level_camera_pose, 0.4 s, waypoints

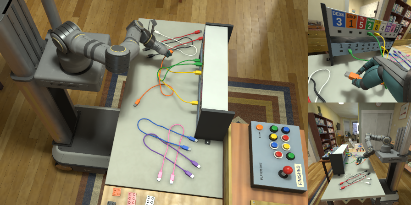R 76 1170 989, 46 82 34, 59 1 -81, 3, tips 12 27 104, 13 50 106, 6 37 53. Base. Camera 1262, 0 86 52, 100 0 0
R519793497546582534559501419003t500500500i500500500m500500500 B500500500

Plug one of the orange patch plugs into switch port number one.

R532793499559580508514500401000t503512496i502489496m500501500
